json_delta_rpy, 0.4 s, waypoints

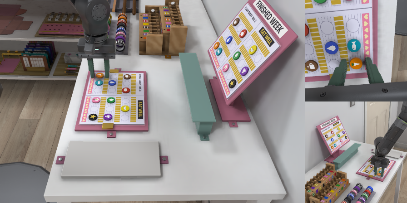R 471 132 25, 0 0 -100, -99 14 0, 36. Camera 482 -629 564, 17 73 -66, 98 -18 5

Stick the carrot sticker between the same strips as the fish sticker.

{"arm": {"position": {"x": 0.9, "y": -0.4, "z": 4.2}, "rotation": {"roll": 0.1, "pitch": -0.1, "yaw": -0.3}}}
